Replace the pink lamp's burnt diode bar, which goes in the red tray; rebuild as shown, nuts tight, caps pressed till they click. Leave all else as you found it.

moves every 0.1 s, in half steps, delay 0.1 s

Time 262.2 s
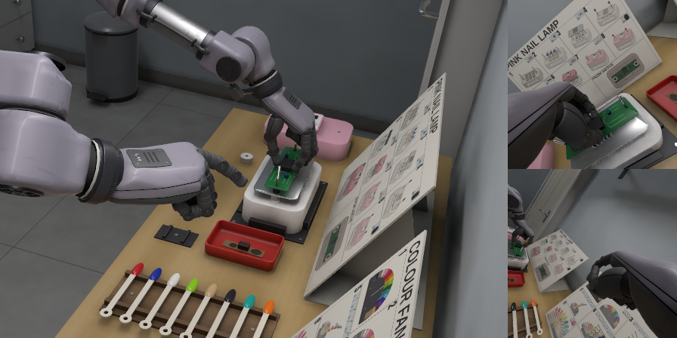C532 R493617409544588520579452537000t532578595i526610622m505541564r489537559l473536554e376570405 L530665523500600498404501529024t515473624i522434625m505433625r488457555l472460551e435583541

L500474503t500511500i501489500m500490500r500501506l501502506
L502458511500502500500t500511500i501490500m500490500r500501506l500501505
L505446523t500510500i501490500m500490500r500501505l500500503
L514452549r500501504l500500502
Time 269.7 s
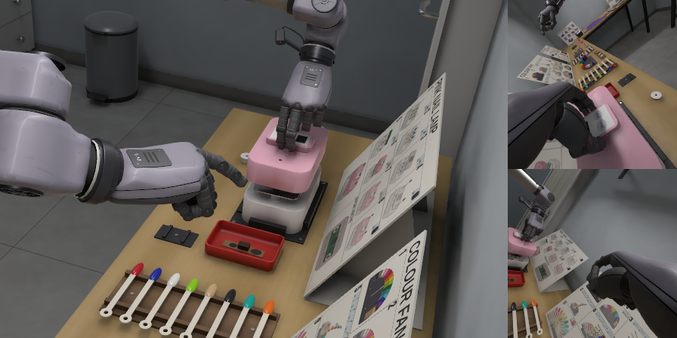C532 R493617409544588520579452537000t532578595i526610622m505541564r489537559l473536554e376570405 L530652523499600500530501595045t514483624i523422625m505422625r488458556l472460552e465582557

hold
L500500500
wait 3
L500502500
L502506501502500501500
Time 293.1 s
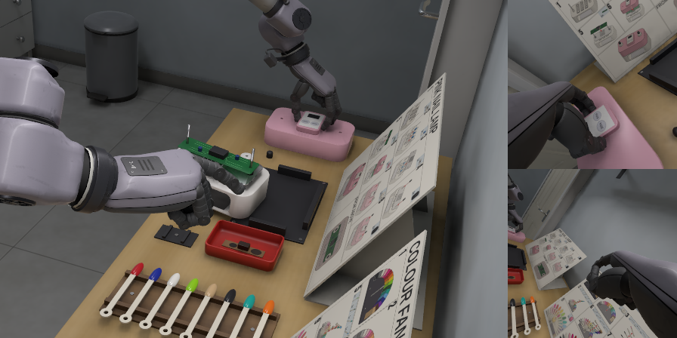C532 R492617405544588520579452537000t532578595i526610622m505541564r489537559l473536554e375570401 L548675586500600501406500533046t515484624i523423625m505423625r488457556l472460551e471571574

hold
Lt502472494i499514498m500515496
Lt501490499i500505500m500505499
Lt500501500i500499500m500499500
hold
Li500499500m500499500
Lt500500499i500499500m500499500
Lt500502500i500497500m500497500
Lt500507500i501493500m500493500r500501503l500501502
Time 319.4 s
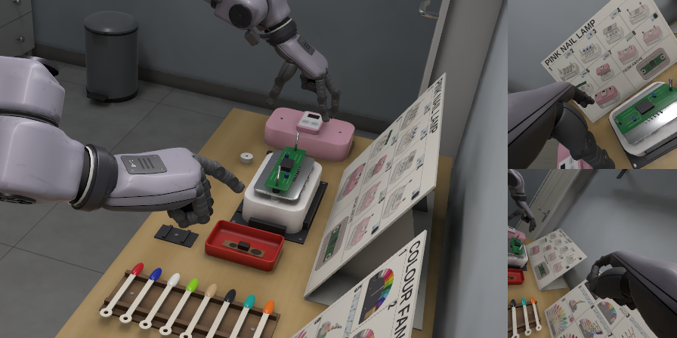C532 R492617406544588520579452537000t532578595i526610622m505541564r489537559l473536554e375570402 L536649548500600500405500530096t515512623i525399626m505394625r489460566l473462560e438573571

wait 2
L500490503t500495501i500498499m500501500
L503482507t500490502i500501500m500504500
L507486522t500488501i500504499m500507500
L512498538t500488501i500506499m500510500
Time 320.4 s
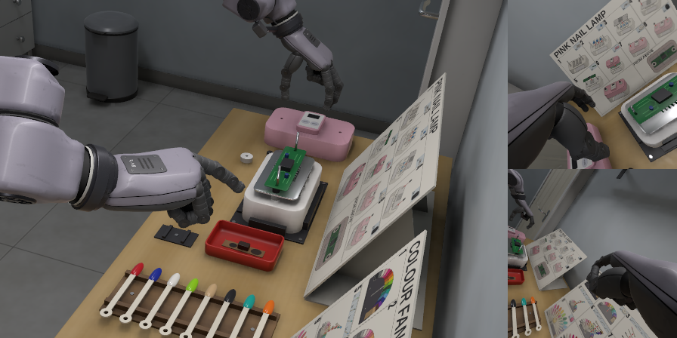C532 R492617406544588520579452537000t532578595i526610622m505541564r489537559l473536554e375570402 L540651563500600500405500531069t515494625i524410625m505410625r489460566l473462560e447567582

L531542591t500497500i500501500m500501500
L527542586t500486499i499507500m500507499r500500498l500500498
L520546568t499500500i500502500m500502500r500501500l500500499
L515546545t500490499i499507500m500507499r500500499l500500499
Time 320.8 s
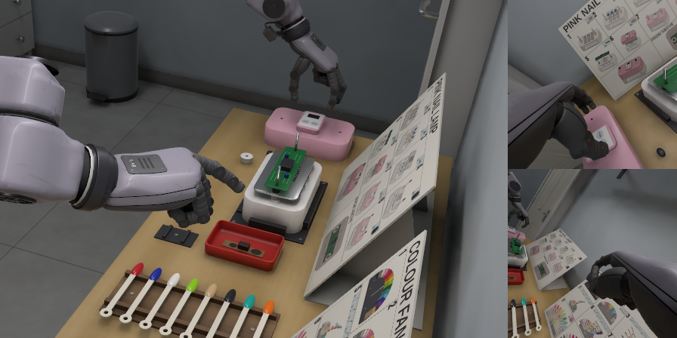C532 R492617406544588520579452537000t532578595i526610622m505541564r489537559l473536554e375570402 L547662583500600499405500531054t515485624i524416625m505416625r489460565l473462559e459567584

L507542522t500506500i500499500m500499500r500500501l500500501
L503528507i500498500
L500518503m500497501
L500510500t500503500
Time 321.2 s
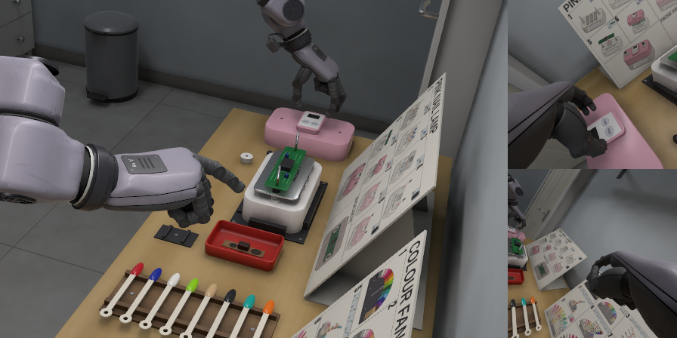C532 R492617406544588520579452537000t532578595i526610622m505541564r489537559l473536554e375570402 L548669586500600499405500531060t515490624i524415625m505415625r489460566l473462559e465569580

L500506500500502500500
hold
L500502500
hold
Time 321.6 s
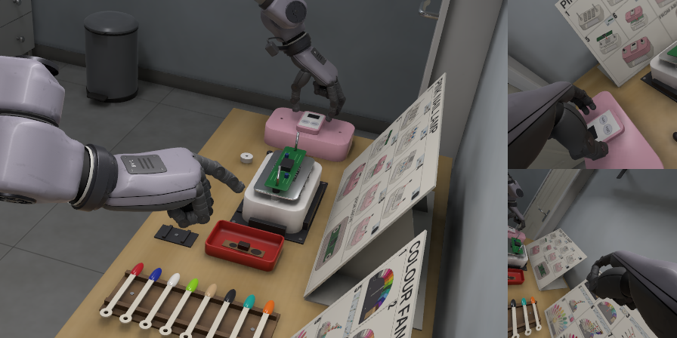C532 R492617406544588520579452537000t532578595i526610622m505541564r489537559l473536554e375570402 L548670586500600500405500532061t515491624i524415625m505415625r489460566l473462559e466569579

hold
hold
hold
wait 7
L498510499
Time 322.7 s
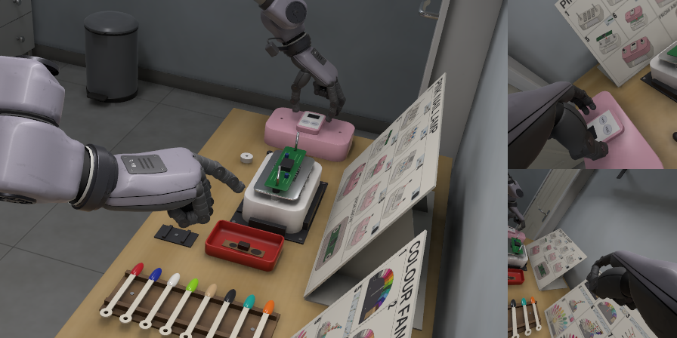C532 R492617406544588520579452537000t532578595i526610622m505541564r489537559l473536554e375570402 L548670586500600500405500532061t515491624i524415625m505415625r489460566l473462559e466569579

L497522500
L497526500501498498500
L499524502
L500516500
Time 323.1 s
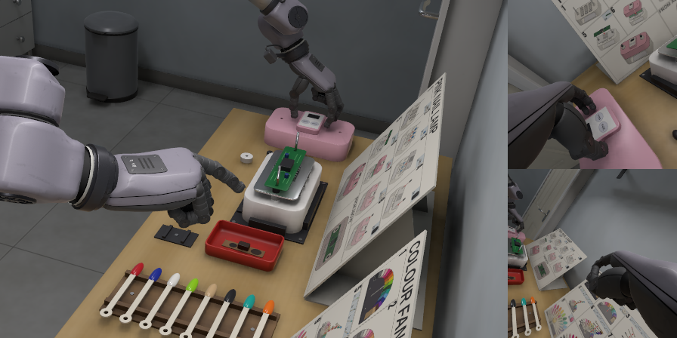C532 R492617406544588520579452537000t532578595i526610622m505541564r489537559l473536554e375570402 L547675586501600500405501531061t515491624i524415625m505415625r489460566l473462559e469571576

hold
hold
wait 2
Lt500498500i500502500m500502500
Lt500495500i500505500m500505500
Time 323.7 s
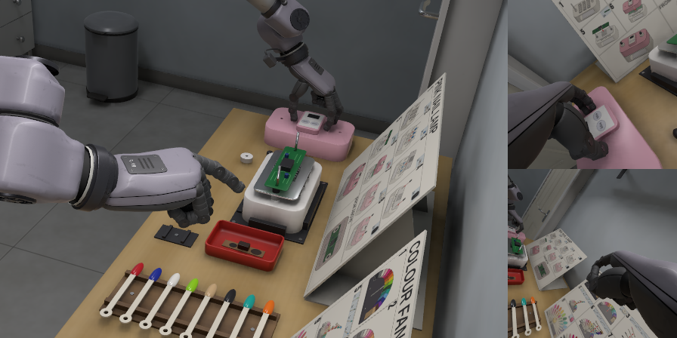C532 R492617406544588520579452537000t532578595i526610622m505541564r489537559l473536554e375570402 L548675586501600500405500531059t515490624i524416625m505416626r489460566l473462559e470571575

Lt500491500i499508500m500508500
Lt500489500i499510500m500510500
Lt500489500i499511500m500511500
Lt500494499i500502500m500503499
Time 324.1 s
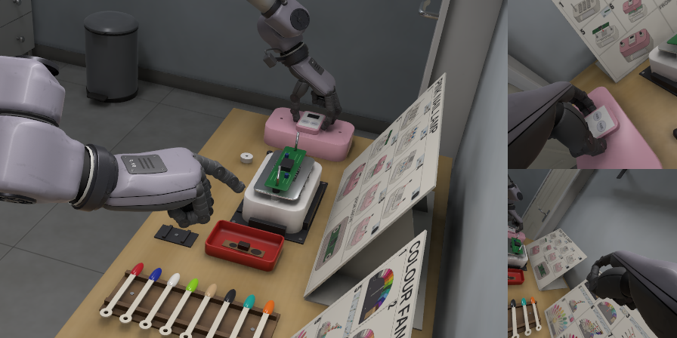C532 R492617406544588520579452537000t532578595i526610622m505541564r489537559l473536554e375570402 L548675586501600500405501531048t515486625i523423626m505423626r489460566l473462559e470571575

Lt502479496i500507498m500508497r500500497l500500498
Lt503466491i499513497m500513495
Lt503465490i499517497m500516495r500500497l500500497
Lt503464489i498520496m500519494r500500497
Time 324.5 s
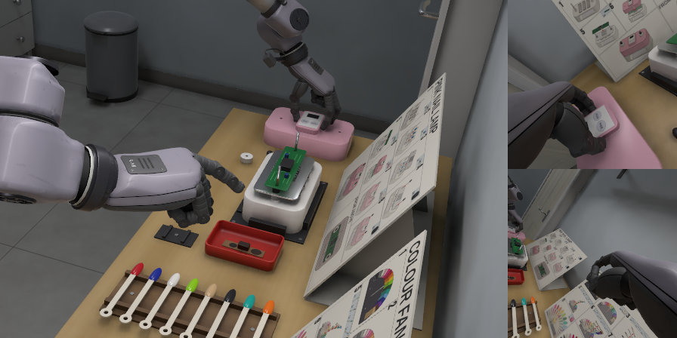C532 R492617406544588520579452537000t532578595i526610622m505541564r489537559l473536554e375570402 L547675586500600500405500531046t515483624i523422625m505422625r489460563l473462557e470571575

L500500500m500520494r500500497l500500498
Lr500500497l500500498
Lt504464489r500499497l500500498
L500498500
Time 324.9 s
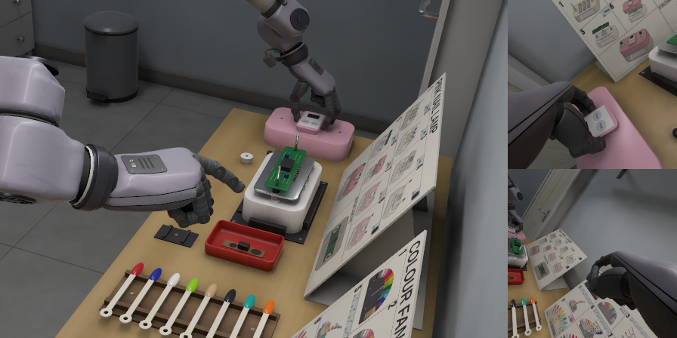C532 R492617406544588520579452537000t532578595i526610622m505541564r489537559l473536554e375570402 L547675586500600500405500531045t515483624i523423625m505422625r488459559l473462554e470571575

L500490500r500499498l500499498
L500476500
L500452500r500499498l500499498
L498434499500502500500
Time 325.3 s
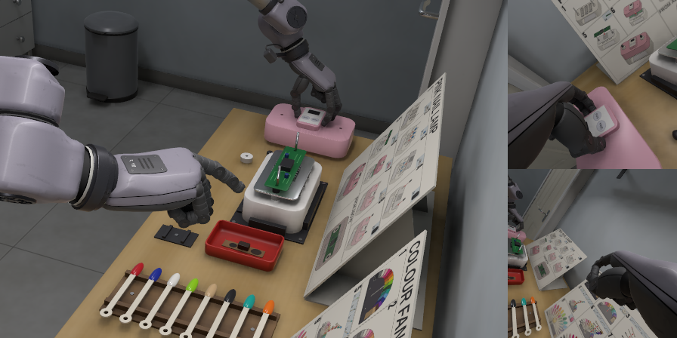C532 R492617406544588520579452537000t532578595i526610622m505541564r489537559l473536554e375570402 L547670586500600500405500531045t515483624i523423625m505422625r488458557l473461552e465570579

L496426485500512500500
L493428465500524500500r500499499l500499499
L484430442500540500500
L478434428499552502500
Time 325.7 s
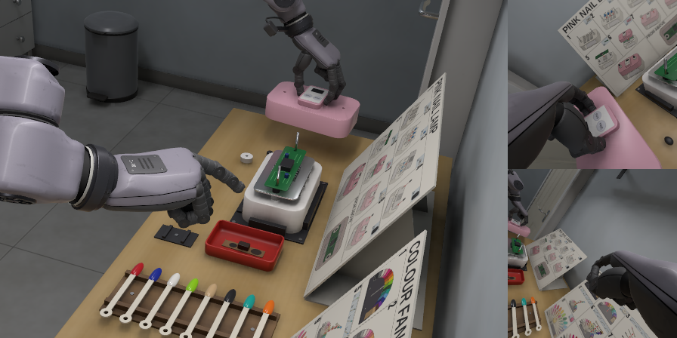C532 R492617406544588520579452537000t532578595i526610622m505541564r489537559l473536554e375569402 L545653577500600501414500551045t515483624i523423625m505422625r488457555l472460551e457561590

L478436421497556500500
L478436413497560500500
L474450408497564500500
L473466403497568500500
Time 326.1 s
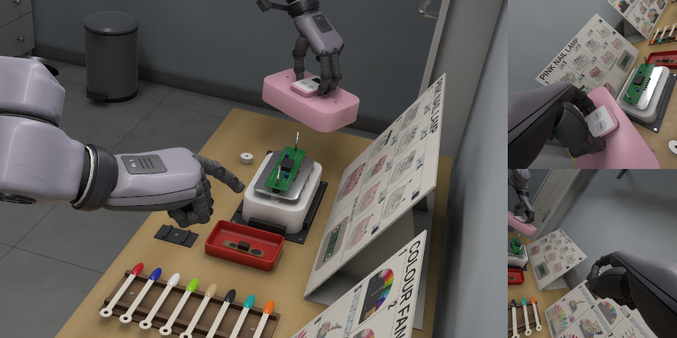C532 R492617406544588520579452537000t532578595i526610622m505541564r489537559l473536554e375570402 L540642561501600501441500581045t515483624i523423625m505422625r488457555l472460551e457555596

L472474397499572502500
L472480397499574502500
L474484398497574500500
L476486402497570500500
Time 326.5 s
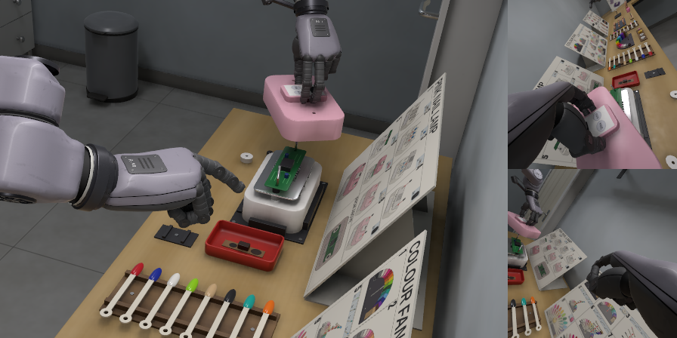C532 R492617406544588520579452537000t532578595i526610622m505541564r489537559l473536554e375570402 L533637537501600500497500600045t515483624i523423625m505422625r488457555l472460551e460566585

L480490415499558502500
L483498431499546502500
L489520453499532502500
L494542474499520502500
